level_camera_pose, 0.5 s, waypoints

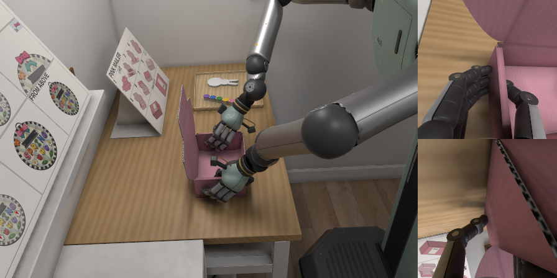R -40 856 1120, -65 73 -22, 14 -18 -97, 6, tips 0 -6 144, 23 21 144, 0 17 144, -23 16 147. L -46 858 877, -67 73 14, 10 -11 99, 5, tips 0 22 145, 23 0 143, 0 -1 144, -23 0 144. Base. Camera 890, -4 60 80, 100 6 0
R490714530435573478514482403006t500500500i500500500m500500500r500500500 L489714469433573514510489599005t500500500i500500500m500500500r500500500 B500500500

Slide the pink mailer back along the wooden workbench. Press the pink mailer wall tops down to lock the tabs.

R491719530428564475519483403000t500508496i500504502m500502501r500495498 L489719470426565516512489599000t500493497i500499501m500500501r500502500
